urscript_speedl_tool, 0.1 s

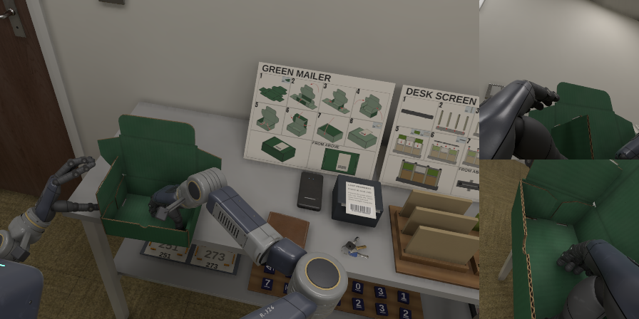R -141 801 612, -6 100 -5, -75 -2 66, 78, tips 15 -1 124, 21 93 126, 4 91 124, -12 94 122, -27 95 107. L -307 683 620, 91 7 40, 11 91 -39, 96, tips 14 10 123, 21 -103 125, 4 -105 125, -13 -106 122, -28 -103 103. Base. Camera 1568, 4 68 73, 100 -6 0

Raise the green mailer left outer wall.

speedl(in_tool([0.000, 0.000, 0.000, 0.00, 0.00, 0.00]), a=5) # right
rq_move(52) # right
set_thumb([0.000, 0.000, 0.000]) # right
set_index([0.000, 0.000, 0.000]) # right
set_middle([0.000, 0.000, 0.000]) # right
set_ring([0.000, 0.000, 0.000]) # right
set_little([0.000, 0.000, 0.000]) # right
speedl(in_tool([0.011, -0.093, 0.037, -0.06, -0.08, -0.20]), a=5) # left
rq_move(0) # left
set_thumb([0.000, 0.000, 0.000]) # left
set_index([0.000, 0.000, 0.000]) # left
set_middle([0.000, 0.000, 0.000]) # left
set_ring([0.000, 0.000, 0.000]) # left
set_little([0.000, 0.000, 0.000]) # left
set_base([0.000, 0.000, 0.00])
